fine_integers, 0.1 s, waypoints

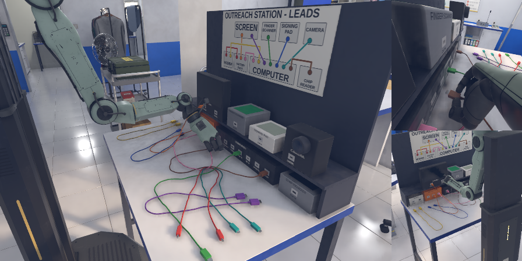R 642 -76 31, 45 -1 -89, -4 -100 0, 4, tips 22 39 128, 24 71 130, 8 53 84, -13 49 75. Camera 172 -937 566, 35 84 -42, 92 -39 -1
64234,-7635,3080,30490,-635,7307,394,2169,3915,12779,2421,7141,12999,824,5298,8442,-1343,4873,7493

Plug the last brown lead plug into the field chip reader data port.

62667,-11306,5080,30506,-412,7365,0,2430,5673,11972,2783,5436,12096,824,5299,8035,-1343,4921,7199
